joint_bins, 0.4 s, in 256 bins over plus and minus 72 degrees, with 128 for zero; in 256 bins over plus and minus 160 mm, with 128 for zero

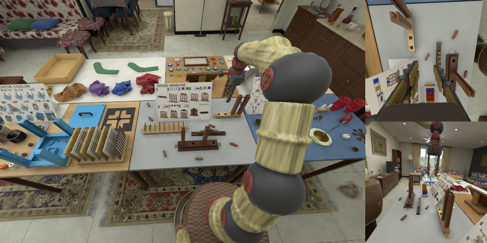R joints 7 18 20 79 0 64 79, 621 -73 314, 0 0 -100, -100 -7 0, 36. Torso joints 230. Base. Camera 3 195 915, 58 1 -81, 1 -100 0

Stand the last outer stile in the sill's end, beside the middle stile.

139 150 120 104 128 138 117 70 128 128 128 128
